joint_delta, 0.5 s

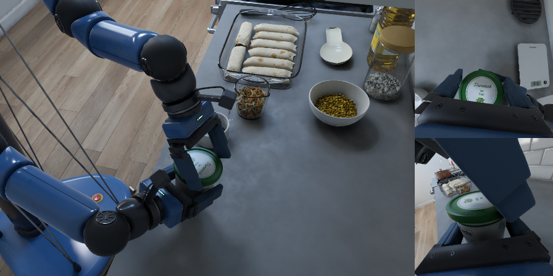R joints 17 23 70 74 -78 96, 658 -175 94, 48 84 -27, 86 -50 -1, 83. L joints -34 51 55 -1 -79 -162, 682 -187 153, 39 -25 -89, -30 -94 13, 92. Torso joints 745. Camera 808 -623 724, -19 65 -73, 97 25 -3

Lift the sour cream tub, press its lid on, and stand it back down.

R501501486505502478489 L499496498497511501502
